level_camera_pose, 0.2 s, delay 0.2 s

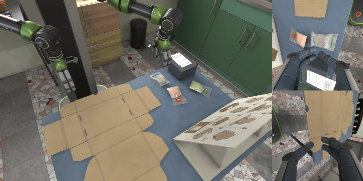R -290 562 477, 35 77 -54, 41 -64 -65, 20, tips 0 -19 146, 12 18 147, -12 17 147. L 162 539 637, 17 94 -30, -47 34 81, 3, tips 0 11 146, 12 -10 146, -12 -10 147. Base. Camera 640, 2 77 64, 100 -3 0
R428641369535577446541436435020t500500500i500500500m500500500 L540635409517594470453534581003t500500500i500500500m500500500 B500500500

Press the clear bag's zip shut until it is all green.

Rm500501500 L538644414507599488450514585004t500499500i500501501
